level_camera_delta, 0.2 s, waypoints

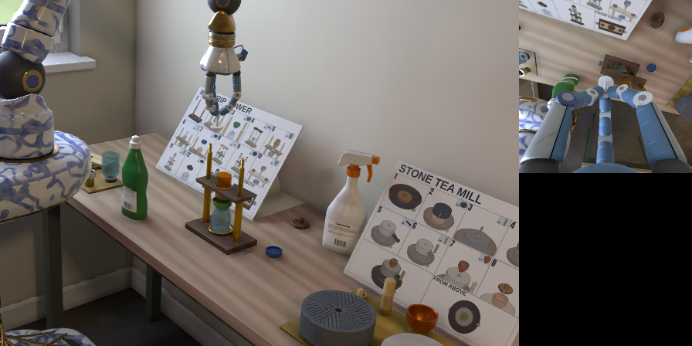R -59 454 1499, 0 100 0, 47 -1 -88, 6, tips 0 -11 146, 10 6 146, -9 5 146. Base. Camera 1441, 3 37 93, 100 -8 0

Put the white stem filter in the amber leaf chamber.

R510510450500518500494t500508496i490494494m510494494 B500500500
